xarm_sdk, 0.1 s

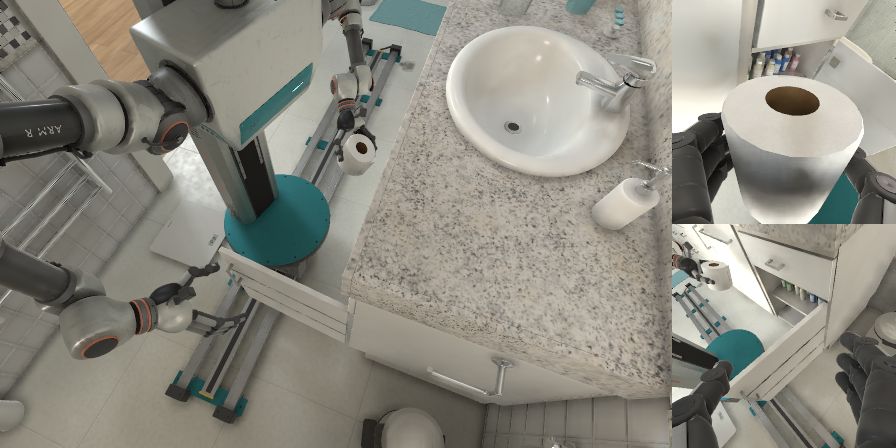R 296 -408 610, 25 73 -64, 88 -45 -17, 107, tips 0 -63 146, 23 63 147, 0 62 147, -23 62 147. L 230 209 419, 64 -59 -49, -53 -80 27, 90, tips 0 56 145, 23 -51 146, 0 -51 146, -23 -51 146. Base. Camera 623 -460 1323, -28 40 -87, 81 58 0
right.set_servo_cartesian([295.7, -407.8, 609.9, -165.6, -48.5, 52.0])
right.set_gripper_position(721)
right.move_thumb(0.0, -62.7, 145.8)
right.move_index(23.0, 63.3, 147.4)
right.move_middle(0.0, 61.9, 147.2)
right.move_ring(-23.0, 62.2, 147.4)
left.set_servo_cartesian([229.6, 208.5, 418.6, 151.5, -56.0, -9.4])
left.set_gripper_position(606)
left.move_thumb(0.0, 56.4, 144.9)
left.move_index(23.0, -51.4, 146.4)
left.move_middle(0.0, -51.3, 146.4)
left.move_ring(-23.0, -51.0, 146.4)
base.move(0.0, 0.0, 0.0)

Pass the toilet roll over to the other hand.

right.set_servo_cartesian([299.0, -404.2, 607.9, -163.9, -47.9, 50.3])
right.set_gripper_position(806)
right.move_thumb(0.0, -68.6, 145.2)
right.move_index(23.0, 67.9, 146.7)
right.move_middle(0.0, 68.4, 146.2)
right.move_ring(-23.0, 68.3, 146.4)
left.set_servo_cartesian([228.9, 207.0, 412.5, 155.7, -53.3, -22.6])
left.set_gripper_position(506)
left.move_thumb(0.0, 49.3, 145.6)
left.move_index(23.0, -44.5, 146.6)
left.move_middle(0.0, -46.4, 146.6)
left.move_ring(-23.0, -46.1, 146.6)
base.move(0.1, 0.0, 0.0)
